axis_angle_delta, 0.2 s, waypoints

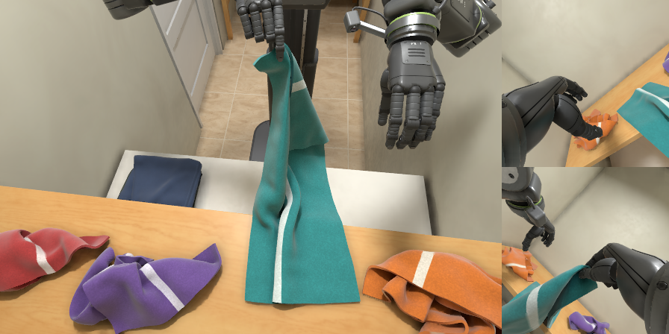R 560 11 662, 67 27 -70, 65 26 72, 0, tips 14 45 103, 13 55 105, 5 38 53, -8 36 47, -18 35 43. L 657 182 621, 50 0 -87, -87 0 -50, 62, tips 12 -2 104, 17 -77 106, 4 -77 105, -10 -77 102, -23 -78 91. Base. Camera 919 51 977, -45 -15 -88, -15 98 -9

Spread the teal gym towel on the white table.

right position: 0.0 0.0 0.0; rotation: 0.88 0.16 0.44 0.1; thumb: 0.6 3.7 -2.7; index: 0.8 -3.9 -2.3; middle: 0.0 0.0 0.0; ring: 0.0 -0.1 0.0; little: 0.0 0.0 0.0
left position: 0.0 0.0 0.0
